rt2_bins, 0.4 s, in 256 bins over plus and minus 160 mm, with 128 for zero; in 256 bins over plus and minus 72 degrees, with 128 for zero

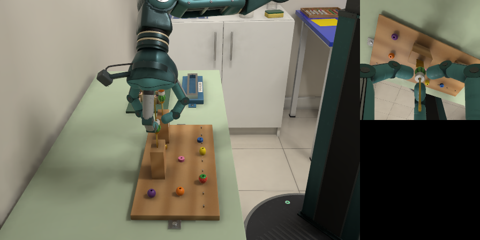R 606 -63 135, 0 0 -100, -70 -72 0, 23, tips 0 -20 136, 17 10 136, -17 10 136. Base. Camera 927 484 504, -50 -71 -49, -81 58 -3

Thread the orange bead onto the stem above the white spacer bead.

0 128 128 135 128 128 128 213 128 128 128 128 128 128 128 128 128 128 128 128
